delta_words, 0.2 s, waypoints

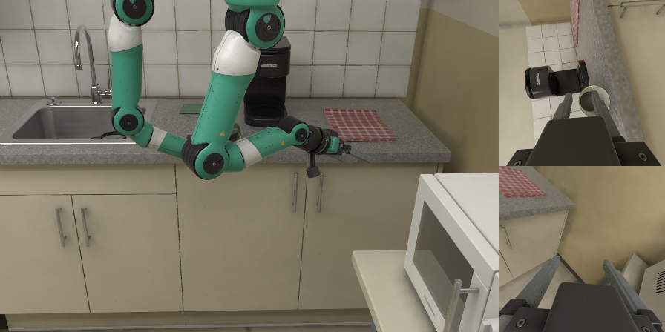R 293 571 1234, 74 50 44, 63 -29 -72, 80. L -45 660 1588, 43 15 89, -9 99 -12, 35. Base. Camera 1644, 1 44 90, 100 -1 0

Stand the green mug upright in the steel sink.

R right 0 L left 5 away 19 tipaway 6 ccw 1 tipleft 3 B500500500
